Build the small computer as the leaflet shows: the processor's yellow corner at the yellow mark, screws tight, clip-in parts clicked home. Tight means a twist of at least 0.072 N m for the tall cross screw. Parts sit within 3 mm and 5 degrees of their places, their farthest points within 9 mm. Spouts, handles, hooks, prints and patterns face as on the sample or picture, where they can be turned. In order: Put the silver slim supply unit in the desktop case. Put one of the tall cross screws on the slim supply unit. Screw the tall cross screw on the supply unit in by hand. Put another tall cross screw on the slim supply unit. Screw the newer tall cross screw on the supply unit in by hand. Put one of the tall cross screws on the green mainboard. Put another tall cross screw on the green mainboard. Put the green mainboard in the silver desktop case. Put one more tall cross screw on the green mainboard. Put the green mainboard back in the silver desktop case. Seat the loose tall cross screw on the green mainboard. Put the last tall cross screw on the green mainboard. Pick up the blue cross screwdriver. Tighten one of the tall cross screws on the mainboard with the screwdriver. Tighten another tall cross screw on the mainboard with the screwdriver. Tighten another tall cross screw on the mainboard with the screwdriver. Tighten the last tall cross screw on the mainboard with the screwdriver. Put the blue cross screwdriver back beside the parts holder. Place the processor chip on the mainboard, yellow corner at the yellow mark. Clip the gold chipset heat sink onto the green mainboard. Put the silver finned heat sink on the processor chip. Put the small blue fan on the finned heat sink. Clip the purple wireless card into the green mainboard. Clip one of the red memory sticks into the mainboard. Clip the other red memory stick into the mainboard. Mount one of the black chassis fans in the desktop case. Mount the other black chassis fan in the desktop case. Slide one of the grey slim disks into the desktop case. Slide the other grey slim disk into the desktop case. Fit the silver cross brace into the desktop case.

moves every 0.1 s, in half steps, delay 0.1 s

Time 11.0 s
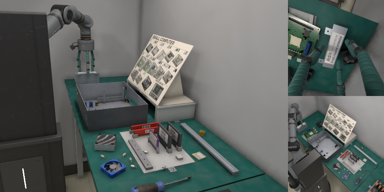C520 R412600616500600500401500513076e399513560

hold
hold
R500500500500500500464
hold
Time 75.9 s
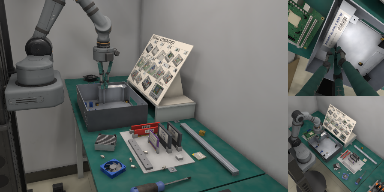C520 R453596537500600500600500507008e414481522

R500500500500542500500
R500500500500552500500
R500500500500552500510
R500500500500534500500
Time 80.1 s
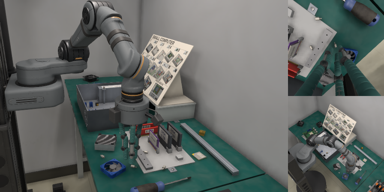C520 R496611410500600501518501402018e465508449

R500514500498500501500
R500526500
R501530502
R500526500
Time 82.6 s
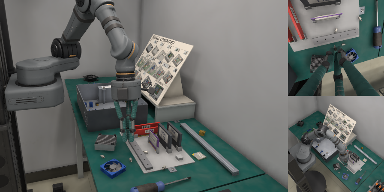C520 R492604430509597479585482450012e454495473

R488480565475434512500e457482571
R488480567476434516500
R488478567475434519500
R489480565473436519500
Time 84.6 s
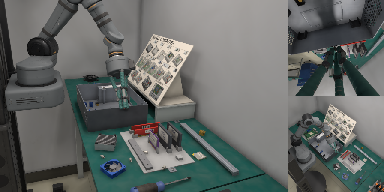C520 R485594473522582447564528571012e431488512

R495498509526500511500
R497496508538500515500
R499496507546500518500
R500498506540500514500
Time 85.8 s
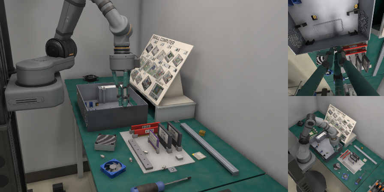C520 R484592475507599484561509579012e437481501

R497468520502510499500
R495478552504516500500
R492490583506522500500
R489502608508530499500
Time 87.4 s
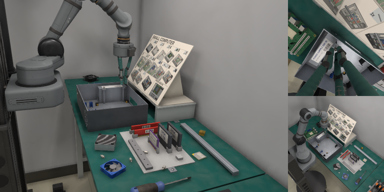C520 R476591545500600500598500521012e431485527

hold
R503510497
R503518497500502500500
R503518497
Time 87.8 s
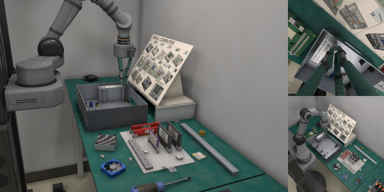C520 R476593545500600500598500521012e432485527

R502510499
R500504500
hold
hold
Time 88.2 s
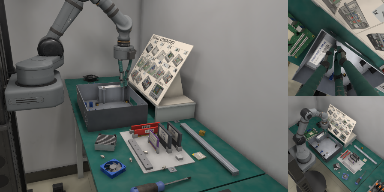C520 R477595545500600500598500520012e433486527

hold
hold
R500502500
hold
R500502496497500499506
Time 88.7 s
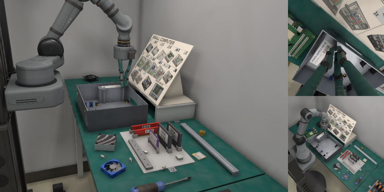C520 R477595545500600501598500521012e433486527

hold
R500500494498500501500
hold
hold
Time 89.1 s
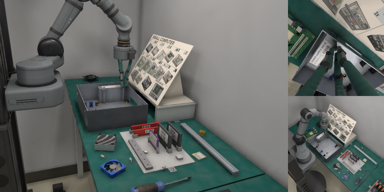C520 R477595545500600500598500521012e433486527

hold
R499500492
R498500490
R497500488
hold
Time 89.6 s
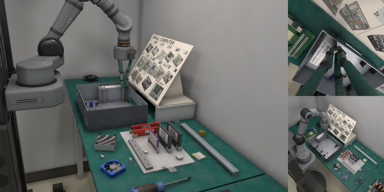C520 R477595545500600501598500521012e433486527

R497502486
R497502488
R498502490
R500502494
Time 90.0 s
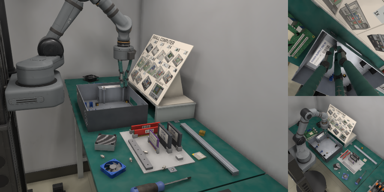C520 R476595545500600501598499521012e433486527

R500504496
hold
hold
R500500496
R500498496
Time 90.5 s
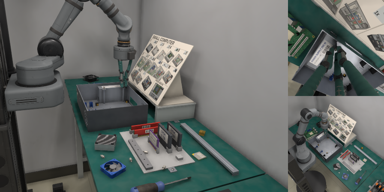C520 R477595545500600500598500521012e433486527

R500496496
hold
hold
R499500498500500500500
hold
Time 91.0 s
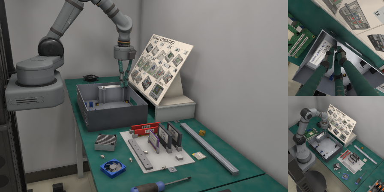C520 R477595545500600500598500521012e433486527

hold
hold
R500500500
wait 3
R500500500500500500510
hold
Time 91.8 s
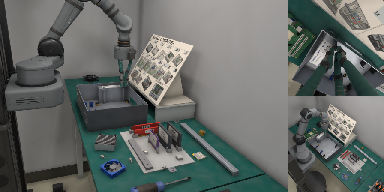C520 R477595545500600500598500521012e434486528

hold
R501500502
R501502504
R502504506500500500492
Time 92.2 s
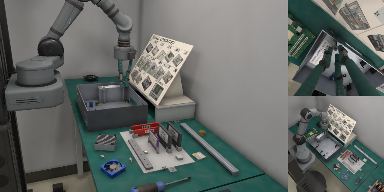C520 R477595545500600500598500521022e434486528

R502504506
hold
hold
R500500500
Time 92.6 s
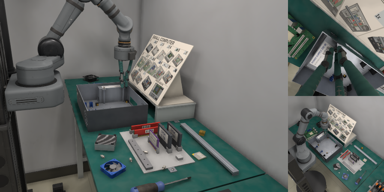C520 R477596546500600500598500521014e434486528

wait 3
R500500500500550500493
R500500500500600500500
R500500500500620500500
R502500499500622500500
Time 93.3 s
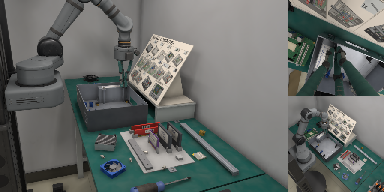C520 R477596546500600500599500486010e434487528

R501500497500622500500
R501500497500614500500
R499500498498572501500
hold
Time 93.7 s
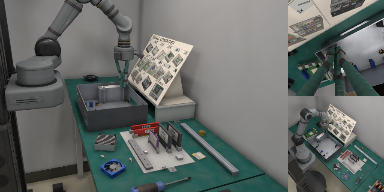C520 R477596547500600500552500415008e433488529

R499500498500504500500
hold
hold
R499500498498450501505
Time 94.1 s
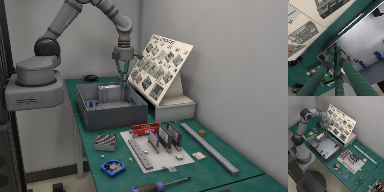C520 R477596547500600500541500409008e433488529

R499500498498400501500
R499500498500380500500
R500500500500380500500
R500500500500382500500
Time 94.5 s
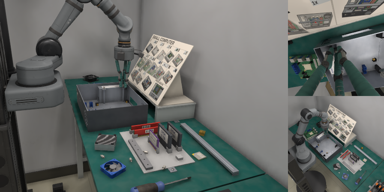C520 R477596546500600500584500445014e434487528

R500500500500382500500e500500500
R502500499500382500500
R498498501500380500500
R500500500500380500500
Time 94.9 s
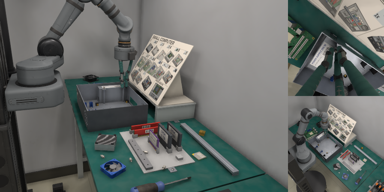C520 R477596546500600500596500529014e434487529

R503500501502382499500
R500500500500382500500
R500500500500382500500
R501500502500382500500
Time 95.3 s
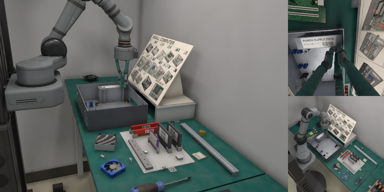C520 R477596546500600500539500592014e436485528

R500500500500382500500
R500500500500382500500
R500500500500382500500
R500500500500380500500
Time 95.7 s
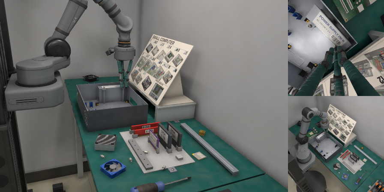C520 R477596546500600500454501589014e437484527

R500500500500380500500
R500500500500382500500
R500500500500382500500e506500498
R501500502500382500500
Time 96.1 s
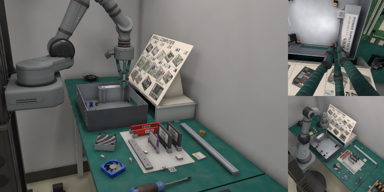C520 R477596546500600500402500521014e439482526

R498500501500382500500
R500500500500382500500
R502500499500382500500
R500500500500380500500
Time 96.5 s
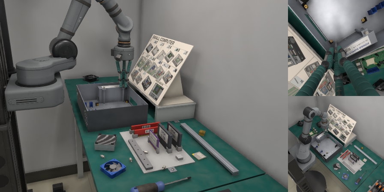C520 R477596546500600500421500439014e440482525

R498500501500388500500
R500500500500430500500
hold
R500500500500496500500
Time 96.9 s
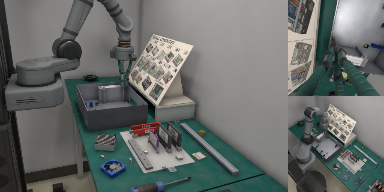C520 R477596546500600500483500401014e442481523

hold
hold
R500500500500548500494
R500500500500594500500
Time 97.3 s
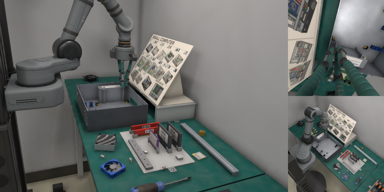C520 R477596546500600500485500401014e442481523

R500500500500612500500
R500500500500614500500e486506512
R500500500500614500500
R500500500500614500497
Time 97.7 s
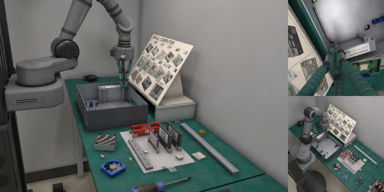C520 R477596546500600500421500438009e440482525

R500500500500614500500
R500500500500614500500
R500500500500614500500
R500500500501614502500
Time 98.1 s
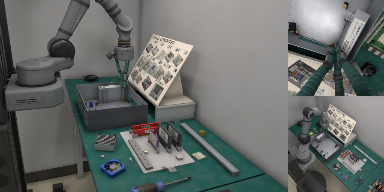C520 R477596546500600499402500518008e438483526

R500500500503614501500
R500500500502614499500
R500500500500612500500
R500500500500612500500
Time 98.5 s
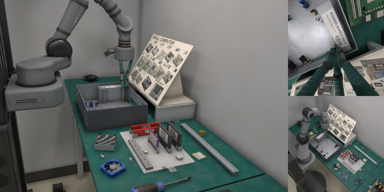C520 R477596546500600500448500585008e437484527

R499500498500614500500
R499500498500614500500
R499500498500614500500
R499500498500614500500e491510506
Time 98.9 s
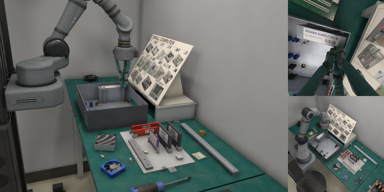C520 R477596546500600500528500596008e436485528

R499502498500614500500
R499502498500612500500
R499502498501612502500
R499502498501614502500
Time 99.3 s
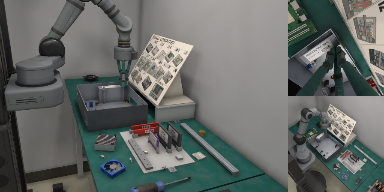C520 R477596546500600500590500543008e435486528

R499502498500614500500
R499502498498614501500
R499502498499614503500
R499502498501606502500
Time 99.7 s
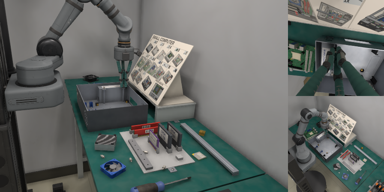C520 R477596547500600500592500462008e434487529

R499502498500566500500
R499502498498524501500
hold
hold
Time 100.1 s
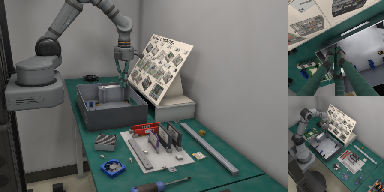C520 R477596547500600500562500421008e433488529

R500500500500500500500
hold
hold
hold
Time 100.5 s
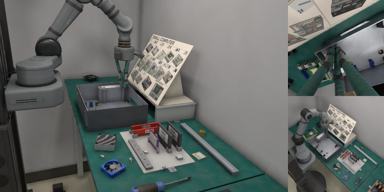C520 R477596547500600500561500421008e433488529

R500500500500452500505
R500500500500404500500
R500502500500386500500
R500500500499386498500
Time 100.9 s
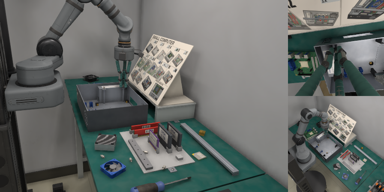C520 R477596546500600500589500455013e434487529

R500500500500386500500
R500500500500386500500
R500500500500386500500
R500500500500386500500
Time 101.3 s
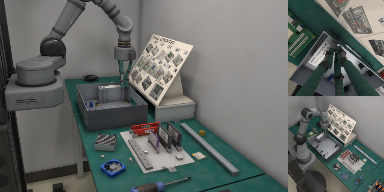C520 R477596546500600499593500537013e435486528

R500500500500386500500
R502500499500388500500
R500500500500388500500
R500498500500386500500
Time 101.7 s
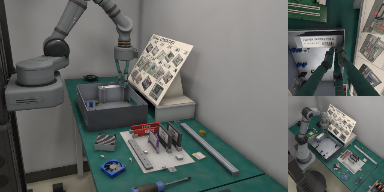C520 R477596546500600499535501594013e437484528

R500498500500386500500e503498497
R500500500500386500500
R498500501501388502500
R500500500500386500500
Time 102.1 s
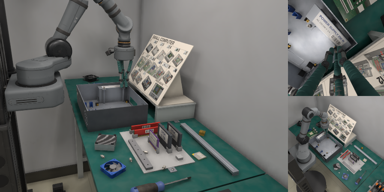C520 R477596546501600500453501589013e437484527

R502500499500386500500
R500500500500386500500
R501500502500386500500
R500500500500388500500
